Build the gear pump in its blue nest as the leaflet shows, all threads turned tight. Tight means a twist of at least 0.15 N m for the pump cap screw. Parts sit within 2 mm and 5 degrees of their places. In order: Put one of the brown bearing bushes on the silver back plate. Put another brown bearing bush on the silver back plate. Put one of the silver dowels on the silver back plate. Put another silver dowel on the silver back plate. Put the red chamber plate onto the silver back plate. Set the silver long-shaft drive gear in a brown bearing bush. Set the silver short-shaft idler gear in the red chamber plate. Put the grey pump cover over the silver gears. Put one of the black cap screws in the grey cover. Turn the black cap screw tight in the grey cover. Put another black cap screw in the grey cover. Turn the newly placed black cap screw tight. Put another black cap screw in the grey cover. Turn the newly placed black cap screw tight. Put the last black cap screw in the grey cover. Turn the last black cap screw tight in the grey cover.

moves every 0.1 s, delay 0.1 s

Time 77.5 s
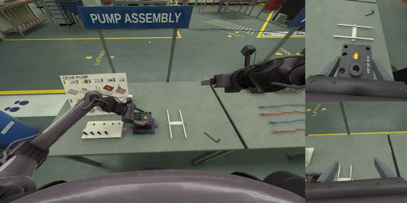C552 R570579342493571570599500510092e629547247 L486639330575566501502500400082e392596268

L499503499
L499510500
L499514499
L499514498
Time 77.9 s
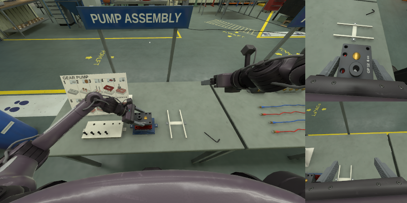C552 R570579343493571570599500510092e629547248 L486642330575566501502500400082e393597267

L499515498
L498514499
L498513498
L499511498
